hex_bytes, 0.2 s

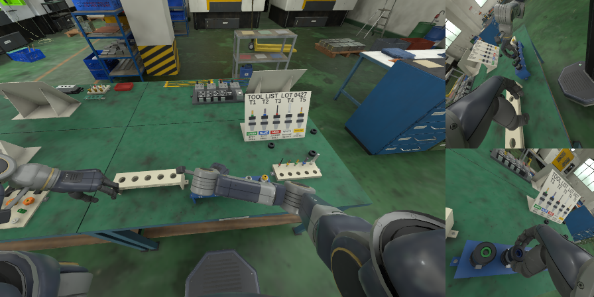R -32 594 317, -1 100 1, 34 0 94, 34, tips 14 22 124, 24 70 126, 6 71 125, -10 43 56, -22 42 51. L -398 487 196, 0 100 0, -94 0 -34, 40, tips 15 -19 124, 24 -74 125, 7 -74 125, -10 -40 66, -21 -39 60. Base. Camera 741, 0 76 64, 100 0 0

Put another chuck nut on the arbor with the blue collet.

7F880280080E7FA7E7CDE7F77D780F7FE81680A7FF80D80580080080080080080080080080080080080094B800800800800800800800800800800800800800800800800800800
